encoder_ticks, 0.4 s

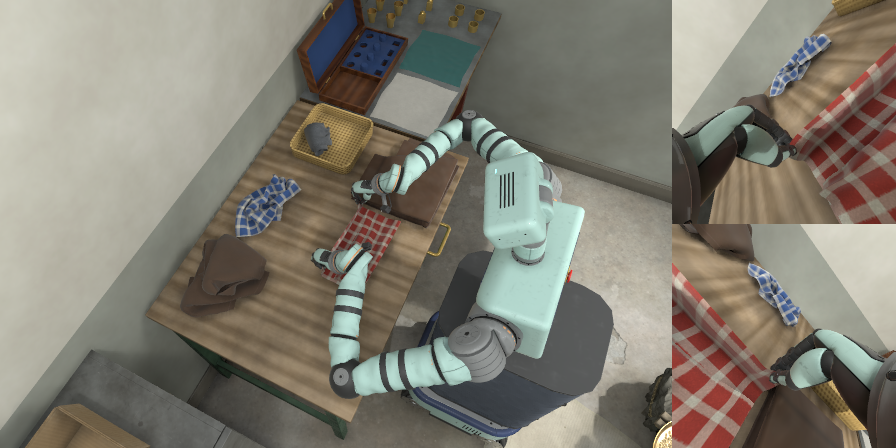R joints 69 56 -61 116 62 -92 102, 552 -141 863, 11 0 -99, 99 4 11, 0, tips 13 32 105, 19 42 106, 4 41 105. L joints 63 46 -52 114 61 -103 101, 551 107 863, 11 0 -99, -99 4 -11, 0, tips 14 -36 103, 17 -47 105, 5 -44 104. Torso joints 186. Base. Camera 185 601 2148, 27 -43 -86, -89 -45 -5
2836,2688,1349,3369,2749,1002,3210,0,13,32,105,19,42,106,4,41,105,2766,2568,1457,3346,2740,879,3192,0,14,-36,103,17,-47,105,5,-44,104,186,0,0,2048

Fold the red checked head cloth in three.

2797,2730,1354,3491,2699,983,3250,0,18,67,85,14,18,93,4,31,99,2725,2602,1455,3468,2705,850,3229,0,17,-63,88,17,-27,95,4,-35,99,186,0,0,2048
